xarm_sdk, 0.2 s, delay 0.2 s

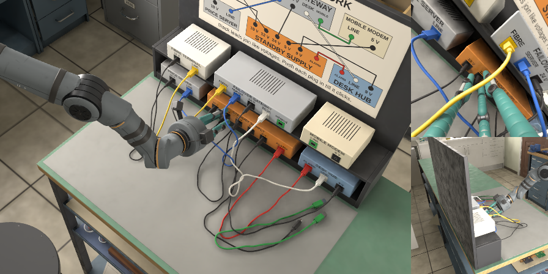R 674 -463 58, 93 0 -37, 37 0 93, 27. Base. Camera -145 -1014 1257, 49 36 -80, 63 -77 4
arm.set_servo_cartesian([674.0, -463.0, 58.1, 111.4, 0.1, 90.0])
arm.set_gripper_position(182)
base.move(0.0, 0.0, 0.0)

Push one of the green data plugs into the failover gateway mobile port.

arm.set_servo_cartesian([652.9, -463.7, 62.5, 111.4, 0.1, 90.5])
arm.set_gripper_position(183)
